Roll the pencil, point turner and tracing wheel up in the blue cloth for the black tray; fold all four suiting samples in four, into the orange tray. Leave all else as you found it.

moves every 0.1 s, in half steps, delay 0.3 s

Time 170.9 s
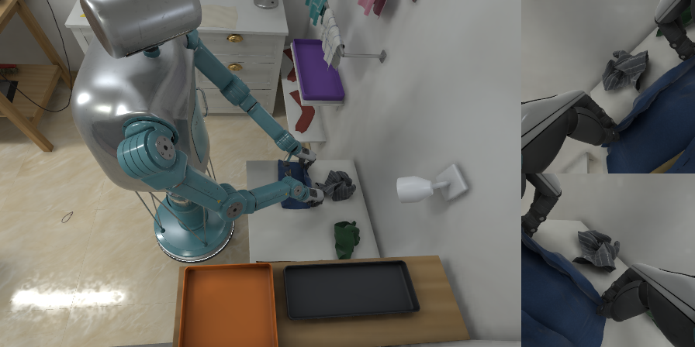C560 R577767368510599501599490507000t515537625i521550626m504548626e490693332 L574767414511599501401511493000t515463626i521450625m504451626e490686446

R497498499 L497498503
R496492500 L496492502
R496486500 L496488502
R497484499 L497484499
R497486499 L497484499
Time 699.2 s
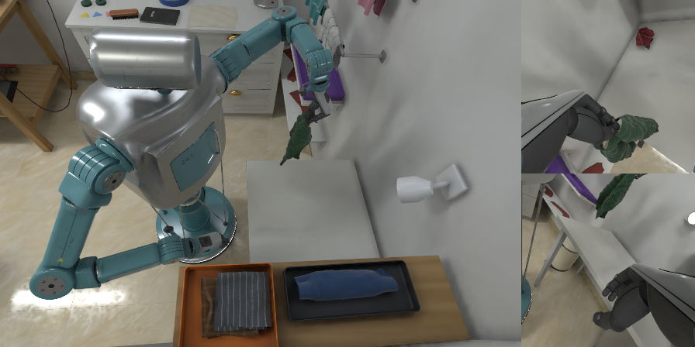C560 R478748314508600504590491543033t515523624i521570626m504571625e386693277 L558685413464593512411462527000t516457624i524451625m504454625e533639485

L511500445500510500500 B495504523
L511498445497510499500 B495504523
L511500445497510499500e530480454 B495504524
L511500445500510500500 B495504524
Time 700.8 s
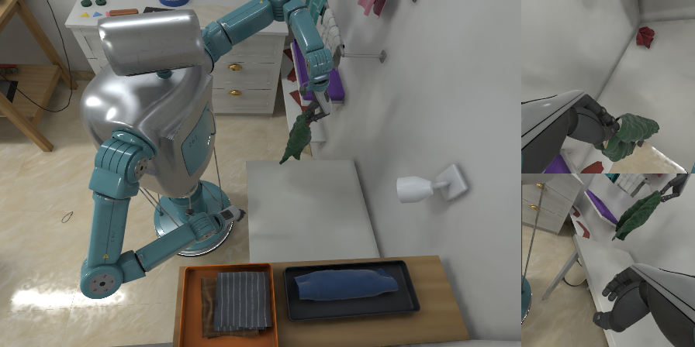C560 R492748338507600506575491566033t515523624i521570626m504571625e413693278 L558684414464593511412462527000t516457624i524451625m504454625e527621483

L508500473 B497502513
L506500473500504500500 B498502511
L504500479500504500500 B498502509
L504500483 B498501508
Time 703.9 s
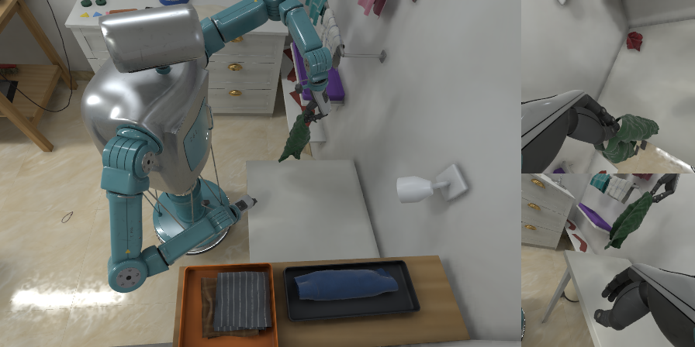C560 R505745351500597524578485561026t516528624i521567625m504570626e429699283 L557684413468593517417464542000t515457624i524451625m504454625e523621483

R549486522524514509500 L494498496499522498500
R548486520524514509500 L494500496499524498500
R546486521526514510500 L495500498499524498500
R545486522526516510500 L495498498500524500500
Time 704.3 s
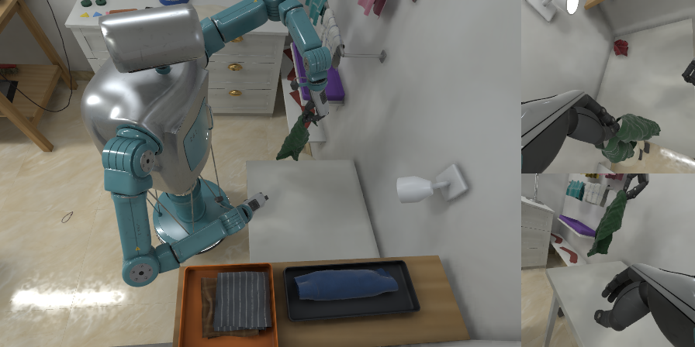C560 R515742356496591542585481549026t515526624i521567625m504568625e435704288 L556684413472594521425465555000t515457624i524451625m504453625e523621483

R544482520526516510500 L494498496498528501500
R540478517528514509500 L493498494497532499500e499496498
R537474514529514511500 L494500496497532499500
R535474515529516511500 L493500494500534500500
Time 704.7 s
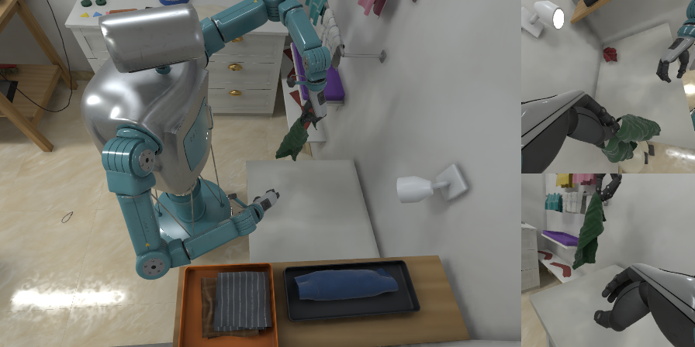C560 R524738361495581559591480535027t515526624i521567625m504568625e441707294 L555684412476594525436465568000t515456624i524451625m504453625e523622484

R536476517531516510500 L494500496500534500500
R538476516531514510500 L494498496498534501500
R538476516529514511500 L494498496498534501500
R536476517529514511500 L494500496497534499500e498492496
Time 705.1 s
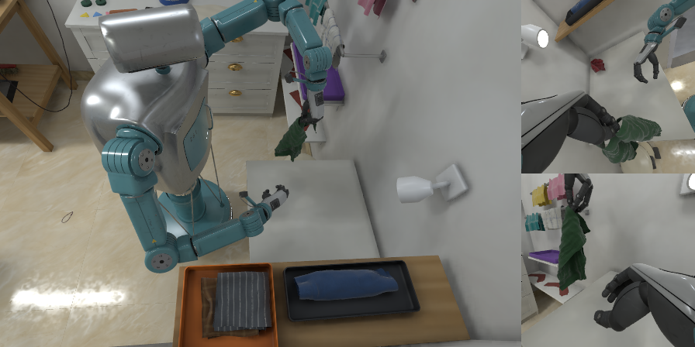C560 R533731366496563577596482519027t515526624i521567625m504568625e445710299 L554684411484594530457467584000t515456624i524451625m504453626e523622483

R536476517529516511500 L491500495499534498500
R536476517529516511500 L491498495500534500500
R536476517529516511500 L494500496498534501500
R536476517531514510500 L495500498498532501500
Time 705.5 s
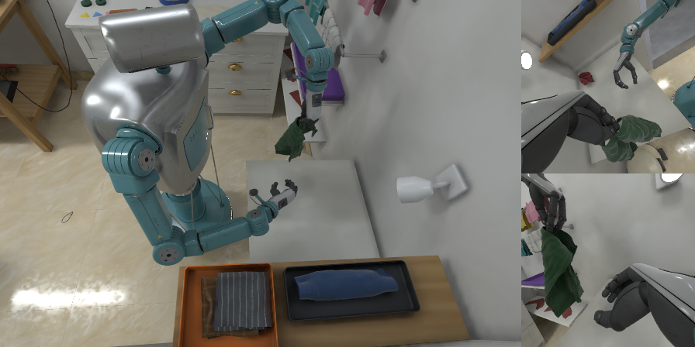C560 R540726369499547588599487508027t515526624i521567625m504568625e448713305 L553683411491595531476468592000t515456624i524452625m504453626e524622483

R534476518531514510500 L493500499500532500500
R532478519526514510500 L494498496499532498500e500492491
R520486511517510508500 L497500497497520499500
R508494503 L499498498500508500500
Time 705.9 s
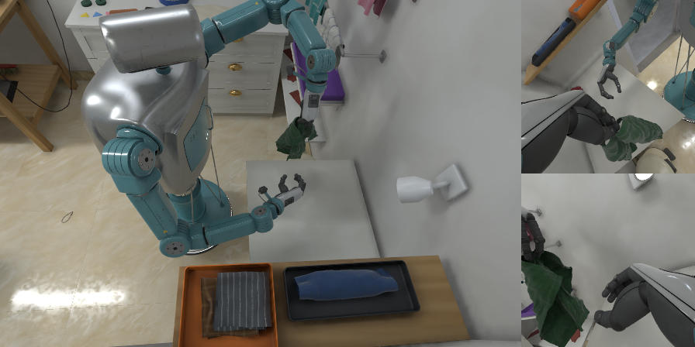C560 R548720373506527596600495495027t515526624i521567625m504568625e452715312 L552683410499595532499468595000t515456624i524452625m504453626e525624482

hold
L500500500500500500500
hold
hold
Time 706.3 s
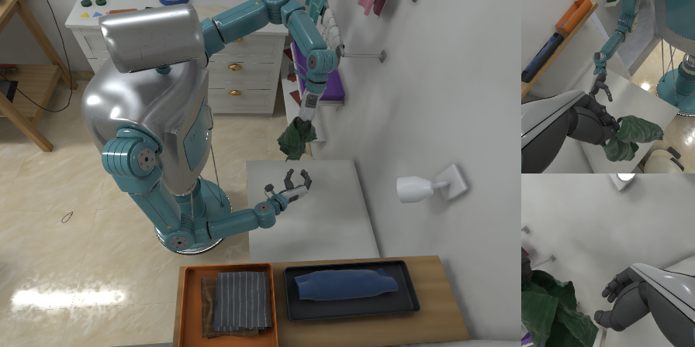C560 R552717375511517598599500489027t515526624i521567625m504568625e453715314 L551683410503595531511469594000t515456624i524452625m504453626e525622481

hold
hold
hold
hold
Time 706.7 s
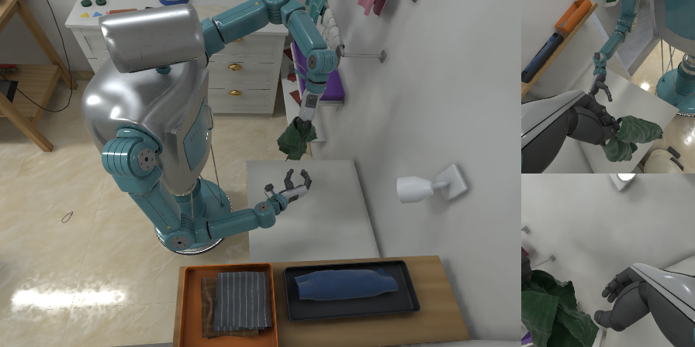C560 R552717375511518598599500489027t515526624i521567625m504568625e453715314 L551683410503595531510469595000t515456624i524452625m504453626e524623481

hold
hold
hold
hold
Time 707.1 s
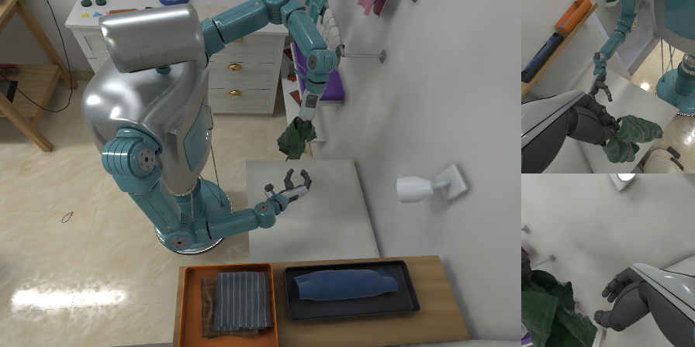C560 R552718375511518598599500489027t515526624i521567625m504568625e452715314 L551683410503595531510469595000t515456624i524452625m504453626e524623481

hold
hold
hold
hold
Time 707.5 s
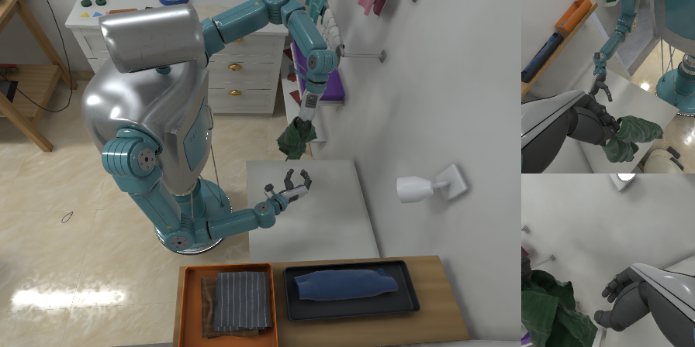C560 R552718375511518598599500489027t515526624i521567625m504568625e452715314 L551683410503595531510469595000t515456624i524452625m504453626e524623481

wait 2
R503490512496490500500 L498500501500510500500
R505480522490480498500 L497500499500520500500
R507474525488476499500 L497500499500524500500
R507474525488476499500 L498500501500524500500
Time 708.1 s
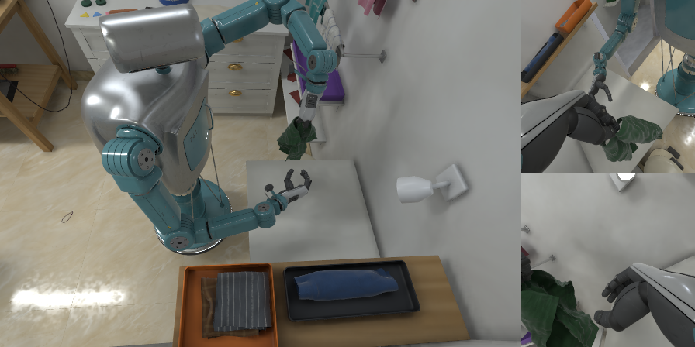C560 R552717375510518598599500490027t515526624i521567625m504568625e454715314 L551683410504595531511469594000t515456624i524452625m504453626e525623481

R507474525488476499500 L498500501500524500500
R506474528488476499500 L497500499500524500500
R506474528487476501500 L497500499500524500500e502496490
R506476524489478500500 L498500501500522500500
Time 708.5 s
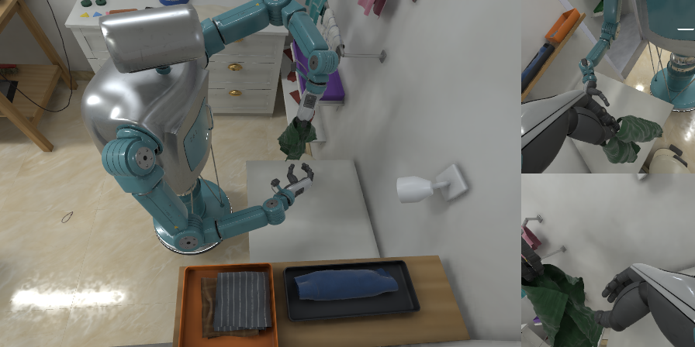C560 R553712381493526596600499507027t515526624i521567625m504568625e464710313 L551683410509595530527469591000t515456624i524452625m504453626e525624480

R504484514493486499500 Le499492494
R501494506 L498500501501504502500
hold
L500500500
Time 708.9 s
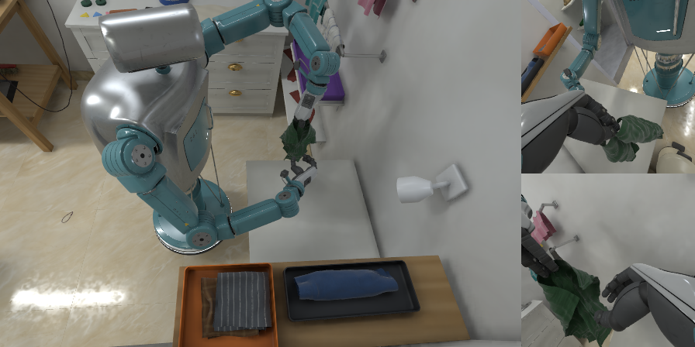C560 R553707386478534591597500524027t515526624i521567625m504568625e473705314 L550683410514595528541469586000t515456624i524452625m504453626e526623479

hold
hold
hold
hold
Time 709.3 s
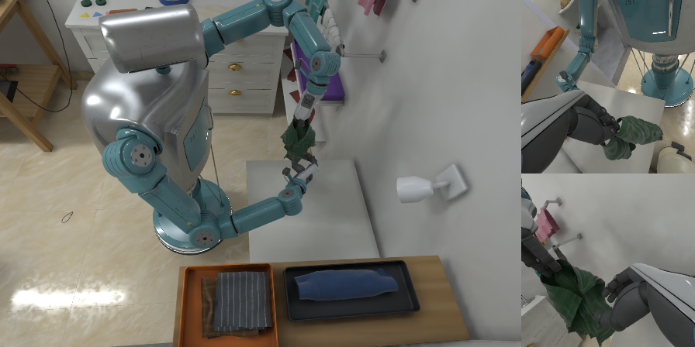C560 R553707386477534591597500524027t515526624i521567625m504568625e473705314 L550683410513595528542469585000t515456624i524452625m504453626e526623478

hold
hold
hold
hold
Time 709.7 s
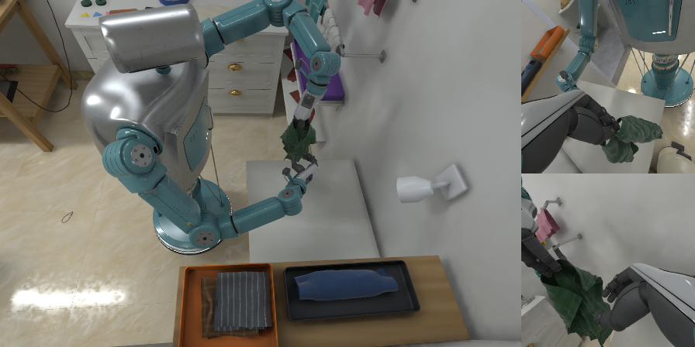C560 R553707386477534591597500524027t515526624i521567625m504568625e473705314 L550683410513595528542469585000t515456624i524452625m504453626e526623478

hold
hold
hold
hold
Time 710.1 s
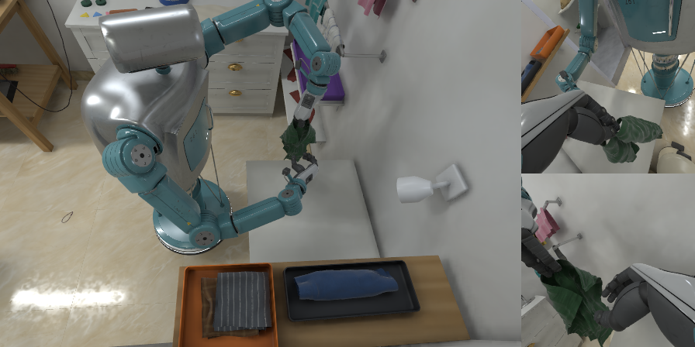C560 R553707386477534591597500524027t515526624i521567625m504568625e473705314 L550683410513595528542469585000t515456624i524452625m504453626e526623478

hold
hold
hold
hold
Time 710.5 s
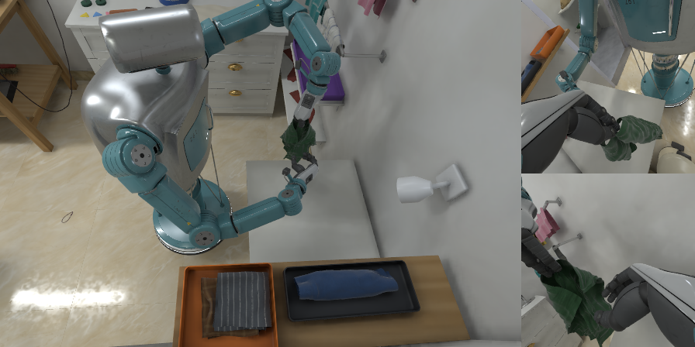C560 R553707386477534591597500524027t515526624i521567625m504568625e473705314 L550683410513595528542469585000t515456624i524452625m504453626e526623478

hold
hold
hold
hold
hold
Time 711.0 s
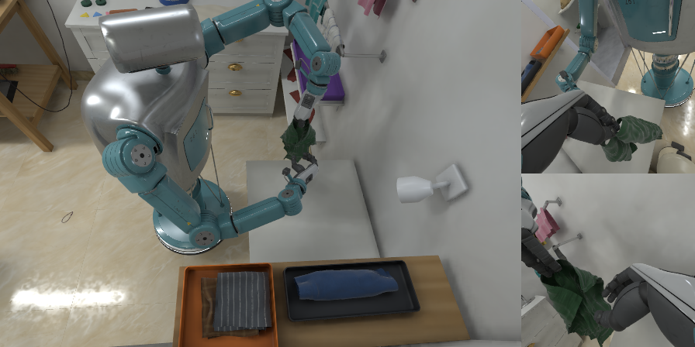C560 R553707386477534591597500524027t515526624i521567625m504568625e473705314 L550683410513595528542469585000t515456624i524452625m504453626e526623478

hold
hold
R498502516500496500500
R496504535500490500500
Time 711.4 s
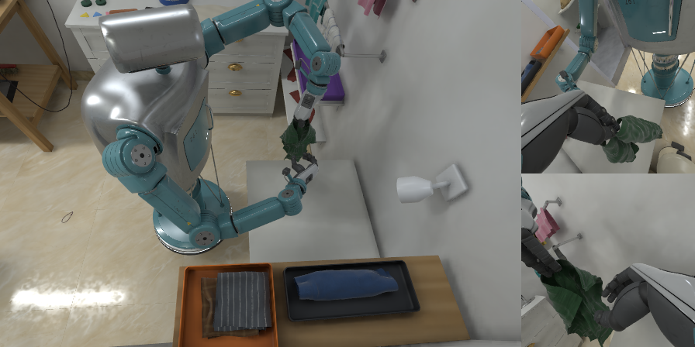C560 R553707386477534591597500524027t515526624i521567625m504568625e473705314 L550683410513595528542469585000t515456624i524452625m504453626e526623478

R494504542500488500500 L500500500
R494504542500488500500
R494504540500488500500
R494502540498486501500
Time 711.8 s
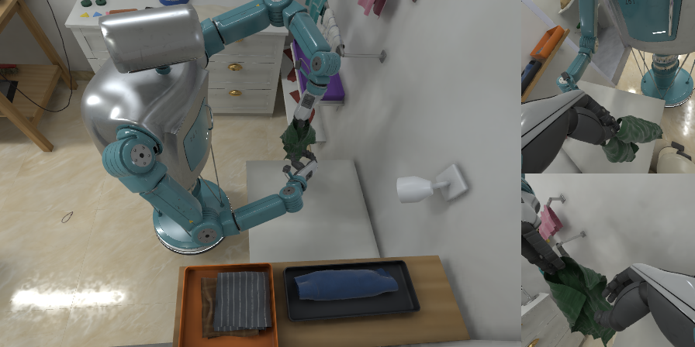C560 R552708392472534590596500530027t515526624i521567625m504568625e475704317 L550683410513595528542469585000t515456624i524452625m504453626e526623478

R493498534495488498500
R493492525492490497500
R493490518491490495500
R493488518489490496500
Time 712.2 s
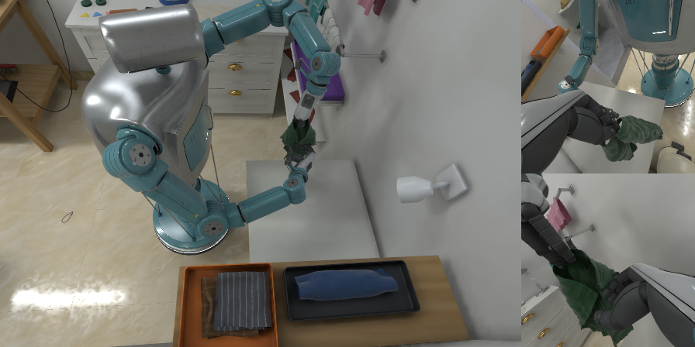C560 R550708400464536586592500538027t515526624i521567625m504568625e479703322 L550683410513595528542469585000t515456624i524452625m504453626e526623478

R493490518489492496500
R493488518491492495500
R494494511494494496500
hold
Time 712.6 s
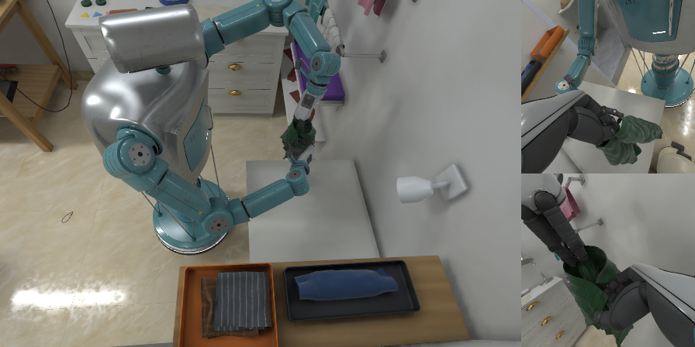C560 R548706404459543580589500545027t515526624i521567625m504568625e482700323 L550683410513595528542469585000t515456624i524452625m504453626e526623478

R500500500
hold
hold
hold
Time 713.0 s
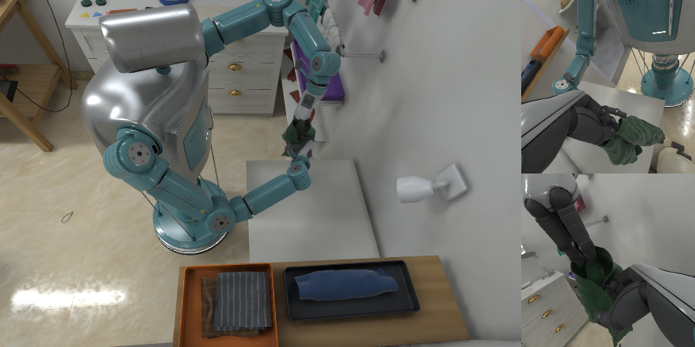C560 R548706405458546579588500547027t515526624i521567625m504568625e484699324 L550683410513595528542469585000t515456624i524452625m504453626e526623478

hold
hold
hold
hold
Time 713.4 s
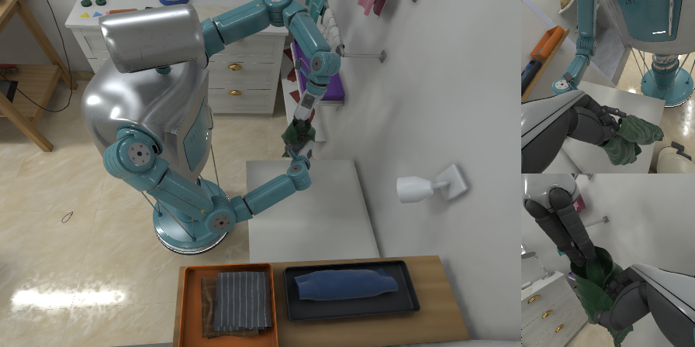C560 R548706405458545579588500547027t515526624i521567625m504568625e484699324 L550683410513595528542469585000t515456624i524452625m504453626e526623478

hold
hold
hold
hold
